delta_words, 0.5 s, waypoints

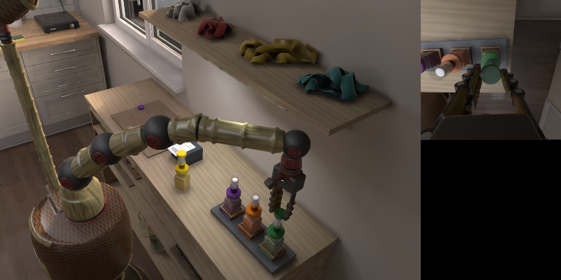R 255 870 780, 0 100 1, 60 0 -80, 39. Base. Camera 1112, 1 60 80, 100 -2 0

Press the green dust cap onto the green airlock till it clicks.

R down 6 close 10 B500500500
